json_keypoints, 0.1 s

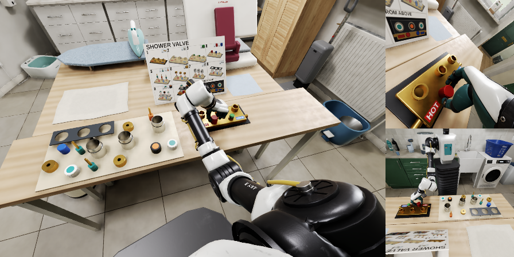R 488 -396 60, 0 0 -100, 0 -100 0, 34, tips 14 21 124, 24 71 125, 6 70 125, -9 42 56, -22 42 51. Base. Camera 82 -41 630, 54 -32 -78, -48 -88 2
{"arm": {"points": [488.7, -396.7, 179.6, 488.2, -369.3, 59.6, 488.3, -423.6, 59.5], "thumb": [14.4, 21.4, 124.4], "index": [24.3, 70.7, 125.3], "middle": [6.3, 70.5, 125.0], "ring": [-9.2, 41.8, 56.1], "little": [-21.9, 41.9, 51.0]}, "base": [0.0, 0.0, 0.000]}

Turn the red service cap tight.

{"arm": {"points": [487.5, -396.7, 179.8, 473.6, -369.8, 59.7, 502.0, -423.5, 59.8], "thumb": [14.7, 19.1, 124.5], "index": [24.2, 73.4, 125.3], "middle": [6.3, 74.7, 125.0], "ring": [-9.8, 40.8, 61.8], "little": [-21.4, 40.2, 55.8]}}
